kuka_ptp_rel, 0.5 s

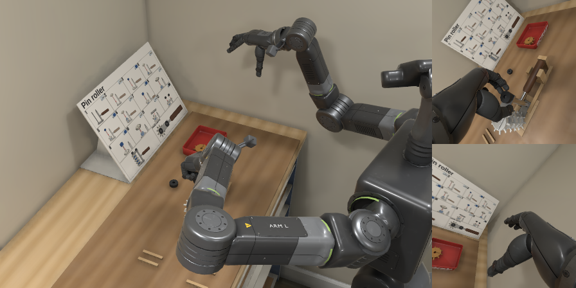R joints 67 13 -17 100 14 -102 19, 597 -182 330, 38 -1 -92, 92 0 38, 96, tips 15 -12 123, 21 106 124, 4 106 125, -13 107 122, -28 104 102. L joints 117 52 -114 118 71 -56 57, 469 174 155, -1 0 -100, -96 29 0, 32, tips 14 -23 124, 24 -70 125, 6 -71 125, -10 -40 65, -21 -40 59. Torso joints 316. Base. Camera -148 914 1100, 47 -61 -64, -78 -62 1

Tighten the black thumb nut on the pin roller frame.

R: PTP_REL {A1 -0.48, A2 0.05, A3 -0.06, A4 0.19, A5 -0.08, A6 0.23, A7 0.07}
L: PTP_REL {A1 -2.26, A2 -17.14, A3 2.00, A4 -5.64, A5 2.39, A6 -33.52, A7 55.24}
L: GRIP(32.5)
L: SET_little({little_x 0.3, little_y 1.0, little_z 1.5})
SET_torso({t1 2.7})
